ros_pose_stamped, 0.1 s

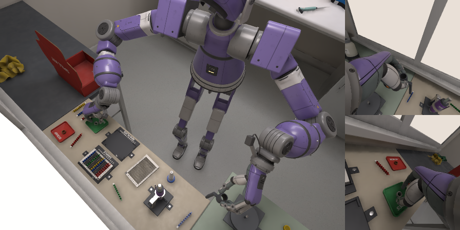R 414 -425 836, 4 1 -100, 33 -94 0, 16, tips 15 25 124, 15 69 125, 6 43 74, -10 40 66. L 540 224 1078, 36 -55 -75, -84 -54 0, 20, tips 15 -29 124, 21 -65 125, 4 -64 125, -12 -60 122. Base. Camera 751 128 1737, -51 -22 -83, -45 89 4
right_pose: {position: {x: 0.4136, y: -0.4248, z: 0.8364}, orientation: {x: -0.986, y: -0.167, z: -0.018, w: 0.001}}
right_gripper: {position: 0.0165}
right_thumb: {thumb_x: 0.0154, thumb_y: 0.0247, thumb_z: 0.1242}
right_index: {index_x: 0.0150, index_y: 0.0690, index_z: 0.1249}
right_middle: {middle_x: 0.0062, middle_y: 0.0434, middle_z: 0.0742}
right_ring: {ring_x: -0.0099, ring_y: 0.0399, ring_z: 0.0657}
left_pose: {position: {x: 0.5405, y: 0.2243, z: 1.0780}, orientation: {x: 0.821, y: -0.450, z: 0.309, w: 0.167}}
left_gripper: {position: 0.0202}
left_thumb: {thumb_x: 0.0151, thumb_y: -0.0293, thumb_z: 0.1239}
left_index: {index_x: 0.0210, index_y: -0.0648, index_z: 0.1250}
left_middle: {middle_x: 0.0039, middle_y: -0.0644, middle_z: 0.1253}
left_ring: {ring_x: -0.0123, ring_y: -0.0598, ring_z: 0.1218}
base: {forward: 0.0000, left: 0.0000, turn_left: 0.000}

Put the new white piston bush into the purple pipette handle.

right_pose: {position: {x: 0.4125, y: -0.4276, z: 0.8344}, orientation: {x: -0.986, y: -0.163, z: -0.018, w: 0.001}}
right_gripper: {position: 0.0161}
right_thumb: {thumb_x: 0.0155, thumb_y: 0.0246, thumb_z: 0.1243}
right_index: {index_x: 0.0147, index_y: 0.0688, index_z: 0.1249}
right_middle: {middle_x: 0.0058, middle_y: 0.0438, middle_z: 0.0739}
right_ring: {ring_x: -0.0099, ring_y: 0.0398, ring_z: 0.0657}
left_pose: {position: {x: 0.5405, y: 0.2244, z: 1.0780}, orientation: {x: 0.821, y: -0.450, z: 0.309, w: 0.167}}
left_gripper: {position: 0.0058}
left_thumb: {thumb_x: 0.0159, thumb_y: -0.0390, thumb_z: 0.1216}
left_index: {index_x: 0.0204, index_y: -0.0586, index_z: 0.1233}
left_middle: {middle_x: 0.0042, middle_y: -0.0617, middle_z: 0.1244}
left_ring: {ring_x: -0.0123, ring_y: -0.0598, ring_z: 0.1217}
